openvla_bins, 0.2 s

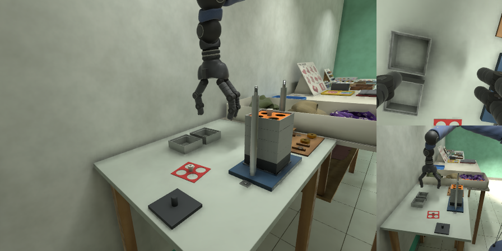R 98 -51 683, 13 94 33, 77 12 -63, 109, tips 0 -66 177, 15 65 178, -15 65 178. Camera 286, -6 -95 -29

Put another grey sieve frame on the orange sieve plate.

117 143 157 132 143 130 183 128 128 128 128 128 128 128 128 128
